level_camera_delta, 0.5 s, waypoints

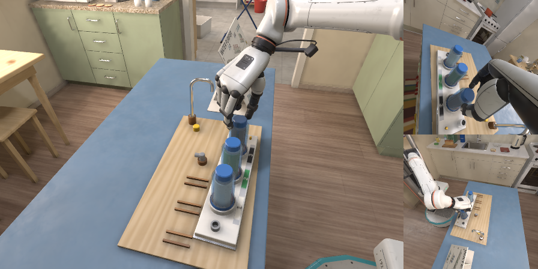R 102 431 555, 0 100 1, -80 0 -60, 31, tips 21 30 176, 22 103 178, 9 62 105, -14 57 94, -30 55 85. Base. Camera 606, -1 66 75, 100 2 0

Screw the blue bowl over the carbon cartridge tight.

R500500500500500500476t501511499i501489499m500500500r500500500l500500499
